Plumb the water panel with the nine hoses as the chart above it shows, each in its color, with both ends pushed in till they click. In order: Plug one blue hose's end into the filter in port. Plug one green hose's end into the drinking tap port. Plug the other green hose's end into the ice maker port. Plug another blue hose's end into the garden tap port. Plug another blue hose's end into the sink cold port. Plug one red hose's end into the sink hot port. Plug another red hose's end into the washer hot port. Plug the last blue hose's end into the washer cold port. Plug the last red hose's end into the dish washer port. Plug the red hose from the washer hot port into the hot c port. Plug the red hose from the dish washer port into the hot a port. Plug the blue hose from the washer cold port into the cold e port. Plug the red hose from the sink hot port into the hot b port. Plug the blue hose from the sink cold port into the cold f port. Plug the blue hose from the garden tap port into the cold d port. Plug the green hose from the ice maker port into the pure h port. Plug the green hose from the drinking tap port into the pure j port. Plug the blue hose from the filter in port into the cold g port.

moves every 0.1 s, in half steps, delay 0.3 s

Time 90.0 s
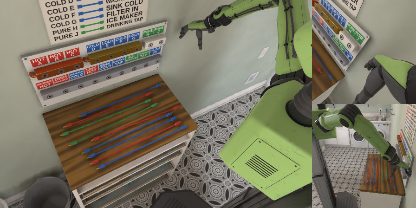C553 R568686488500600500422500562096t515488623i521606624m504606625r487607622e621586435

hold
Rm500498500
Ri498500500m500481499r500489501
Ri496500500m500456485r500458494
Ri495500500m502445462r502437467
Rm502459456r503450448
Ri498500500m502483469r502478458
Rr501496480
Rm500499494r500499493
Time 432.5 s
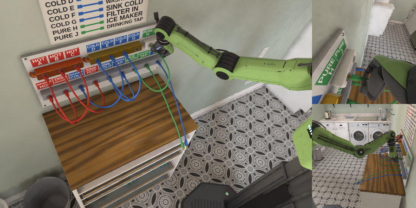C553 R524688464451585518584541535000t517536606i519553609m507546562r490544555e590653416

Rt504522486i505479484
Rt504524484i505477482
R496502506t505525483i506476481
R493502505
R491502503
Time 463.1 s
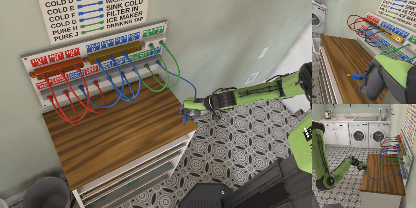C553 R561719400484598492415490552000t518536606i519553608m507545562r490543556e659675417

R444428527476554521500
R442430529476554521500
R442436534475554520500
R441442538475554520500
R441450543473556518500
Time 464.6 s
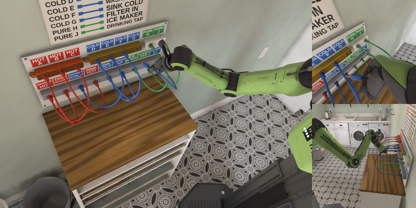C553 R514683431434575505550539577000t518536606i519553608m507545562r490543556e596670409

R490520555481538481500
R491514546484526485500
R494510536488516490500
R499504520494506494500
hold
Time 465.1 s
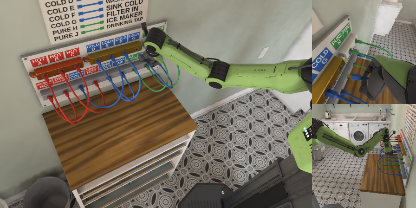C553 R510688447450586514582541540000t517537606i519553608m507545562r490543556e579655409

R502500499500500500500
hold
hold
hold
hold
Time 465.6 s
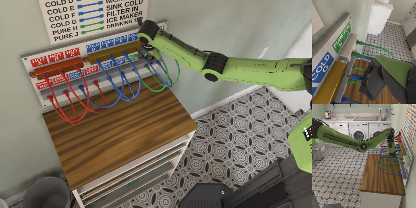C553 R510689451454588512585540534000t517537606i519553608m507545562r490543556e577651409

R499498504
R496496508
R495494508
R494496506501500502500
R496500506
R496500508498500501500
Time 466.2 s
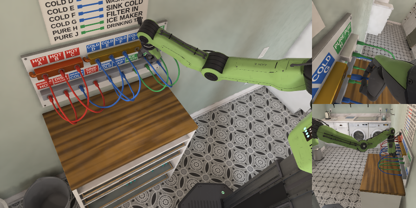C553 R509689452454588512585540534000t517537606i519553608m507545562r490543556e576650410

R495498510
R493498511499500503500
R493500511
R493500511
hold
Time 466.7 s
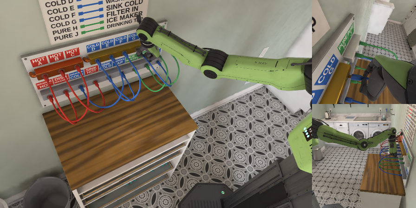C553 R508689454453587511585541534000t517537606i519553608m507545562r490543556e575648410

R495502508
hold
hold
R494502506498500501500
R491504505
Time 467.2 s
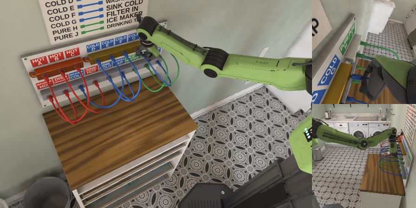C553 R507689454452587511584542534000t517537606i519553608m507545562r490543556e574647410

R486502509499500503500
R485504516498500505500
R484504521
R485506524498500505500
R487508528
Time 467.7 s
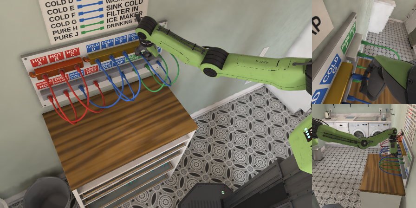C553 R506689455451586510584544533000t517537606i519553608m507545562r490543556e573645410

R490510525
R490502520
R488498521
R488500521498500501500
hold
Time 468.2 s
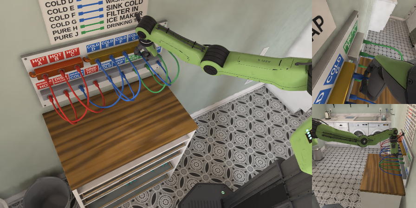C553 R505689456449585510583545533000t517537605i519553607m507545562r490543556e572642410

hold
R496500506499500498500
R504500494501500497500
R504502494501498496500t503518489i504484488m500500503r500499502
Rt501504497i500499496m500499506r500499505
R501500496t501494501i499510500m500498509r500497507
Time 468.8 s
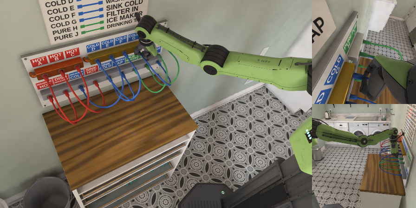C553 R505689455450586511583545532000t517537606i519553608m507545562r490543556e573645410

R501500497500500500500t500492502i498511501m499499508r500498508
Rt500491502i498510501r500499506
R500500500t500496500i500504500
Rt500500499m500500502
R501498497t500501500i500499500
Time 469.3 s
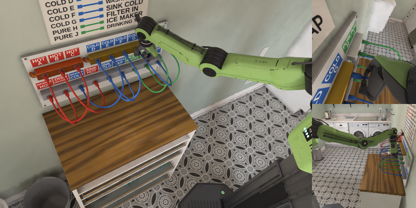C553 R505689455451586511584543533007t518531607i518563608m506543572r490540564e574646410

R506490498t500501500i500499500
R512480498501500497500
R518470496503502497500i500499500
R521464494503502497500
R521462494509498501500
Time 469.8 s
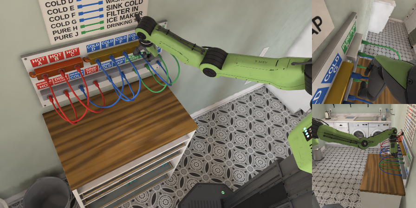C553 R506688455451587511584543533009t517530606i518565608m506543574r490540566e574646410

R519466495512496504500
R514480497510496503500
hold
R500498500500500500500
hold
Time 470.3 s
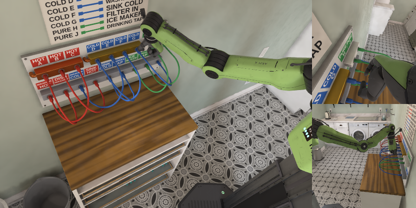C553 R511679454451585516583541537009t518530606i518564608m506543574r490540566e579651413

R499498496503500501500t499495500i499504500
R502486487513496512500t499494500i499505500
R508470474521492524500
R516460460526490531500t500498500
R521456452524492536500
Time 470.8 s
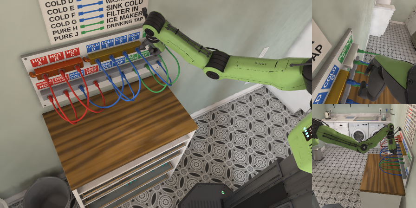C553 R511678453449584518582542539012t517528606i517566608m506543574r490540566e581654413

R528454441521494539500
R534450435517492541500
R542446428513490542500
R549444425509490543500
R551448429506488540500
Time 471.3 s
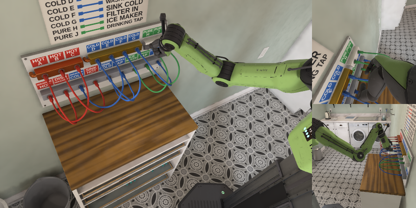C553 R516666441424559529563555554017t517524606i517569608m506543574r490540566e597666415

R544456439504488535500
R525474463501492521500
R507492485
hold
hold
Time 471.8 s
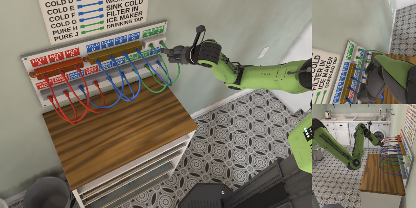C553 R528652424407527524536568564017t517524606i517569608m506543574r490540566e610671419

hold
hold
hold
hold
hold
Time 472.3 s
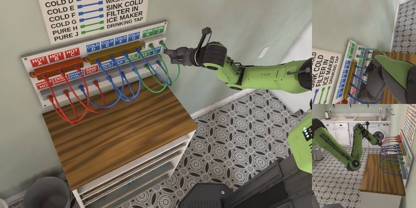C553 R528651423406526523535569564017t517524606i517569608m506543574r490540566e610671418

hold
hold
hold
hold
hold
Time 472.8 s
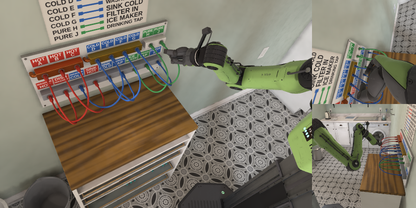C553 R528651423406526523535569564017t517524606i517569608m506543574r490540566e610671418

hold
hold
hold
hold
hold
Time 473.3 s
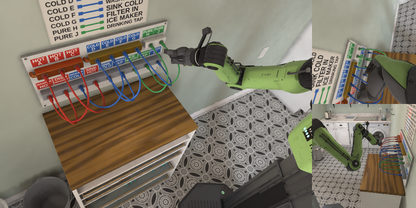C553 R528651423406526523535569564017t517524606i517569608m506543574r490540566e610671418

done
